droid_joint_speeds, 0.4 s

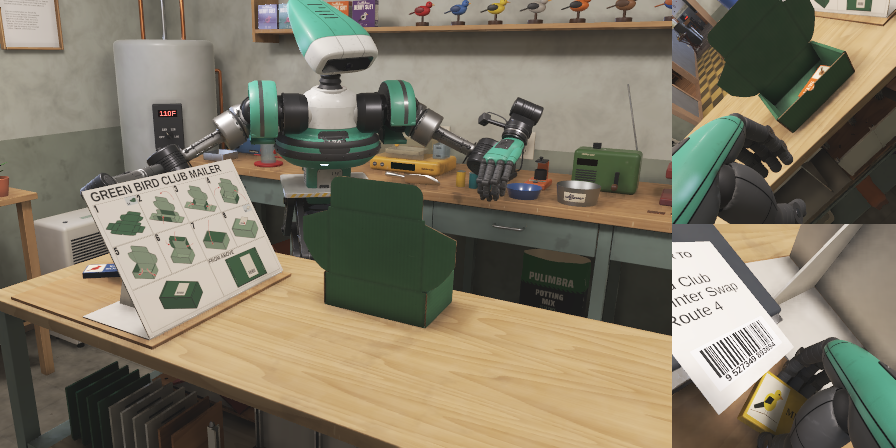R joints 25 60 -3 67 94 -92 -86, 444 -498 24, -1 0 -100, 35 94 0, 51, tips 16 13 125, 21 79 126, 4 78 126, -13 78 122, -28 75 109. L joints 45 52 -10 95 84 -89 -33, 524 312 199, 4 -5 -100, -61 79 -7, 36, tips 15 -21 124, 21 -72 125, 4 -73 126, -12 -73 121, -28 -75 110. Torso joints 249. Base. Camera 1829 -293 522, -95 17 -28, 17 99 0

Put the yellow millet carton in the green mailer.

[0.03, 0.05, 0.03, 0.06, 0.03, -0.07, 0.08, 0.63, 0.000, 0.000, 0.000, 0.000, 0.000, 0.000, 0.000, 0.000, 0.000, 0.000, 0.000, 0.000, 0.000, 0.000, 0.000, 0.00, 0.00, 0.00, 0.00, 0.00, 0.00, 0.00, 0.62, 0.000, 0.000, 0.000, 0.000, 0.000, 0.000, 0.000, 0.000, 0.000, 0.000, 0.000, 0.000, 0.000, 0.000, 0.000, 0.000, 0.000, 0.000, 0.000]
